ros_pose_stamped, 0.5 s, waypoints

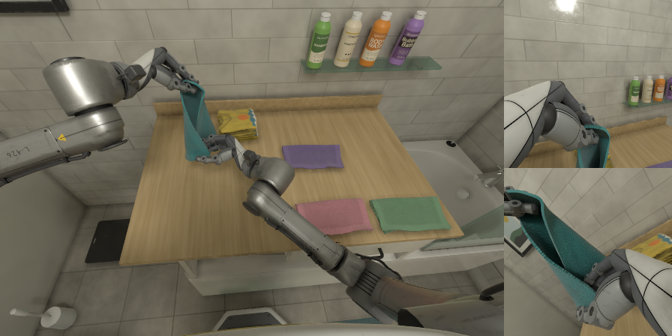R 570 125 1107, 8 96 -26, 100 -8 0, 25, tips 15 30 134, 25 71 135, 6 72 135, -11 71 131. L 633 126 1282, 28 -65 -71, -93 -1 -36, 0, tips 16 -39 136, 26 -53 135, 6 -53 136, -11 -51 132. Base. Head -5 52. Camera 130 27 1590, 61 -7 -79, -8 -100 2
right_pose: {position: {x: 0.5699, y: 0.1248, z: 1.1073}, orientation: {x: -0.582, y: -0.538, z: -0.449, w: 0.413}}
right_gripper: {position: 0.0251}
right_thumb: {thumb_x: 0.0152, thumb_y: 0.0301, thumb_z: 0.1341}
right_index: {index_x: 0.0248, index_y: 0.0713, index_z: 0.1354}
right_middle: {middle_x: 0.0063, middle_y: 0.0716, middle_z: 0.1353}
right_ring: {ring_x: -0.0111, ring_y: 0.0712, ring_z: 0.1315}
left_pose: {position: {x: 0.6335, y: 0.1258, z: 1.2823}, orientation: {x: 0.611, y: -0.694, z: 0.363, w: 0.117}}
left_gripper: {position: 0.0000}
left_thumb: {thumb_x: 0.0164, thumb_y: -0.0388, thumb_z: 0.1359}
left_index: {index_x: 0.0256, index_y: -0.0529, index_z: 0.1354}
left_middle: {middle_x: 0.0064, middle_y: -0.0527, middle_z: 0.1361}
left_ring: {ring_x: -0.0112, ring_y: -0.0513, ring_z: 0.1317}
base: {forward: 0.0000, left: 0.0000, turn_left: 0.000}
head: {pan: -0.085, tilt: 0.908}

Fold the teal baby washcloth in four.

right_pose: {position: {x: 0.5745, y: 0.1241, z: 1.1076}, orientation: {x: -0.583, y: -0.538, z: -0.449, w: 0.412}}
right_gripper: {position: 0.0114}
right_thumb: {thumb_x: 0.0167, thumb_y: 0.0366, thumb_z: 0.1341}
right_index: {index_x: 0.0248, index_y: 0.0628, index_z: 0.1354}
right_middle: {middle_x: 0.0063, middle_y: 0.0630, middle_z: 0.1353}
right_ring: {ring_x: -0.0110, ring_y: 0.0630, ring_z: 0.1315}
left_pose: {position: {x: 0.6334, y: 0.1257, z: 1.2823}, orientation: {x: 0.611, y: -0.694, z: 0.363, w: 0.117}}
left_thumb: {thumb_x: 0.0190, thumb_y: -0.0603, thumb_z: 0.1288}
left_index: {index_x: 0.0220, index_y: -0.0431, index_z: 0.1320}
left_middle: {middle_x: 0.0058, middle_y: -0.0472, middle_z: 0.1333}
left_ring: {ring_x: -0.0112, ring_y: -0.0517, ring_z: 0.1317}
base: {forward: 0.0000, left: 0.0002, turn_left: 0.001}
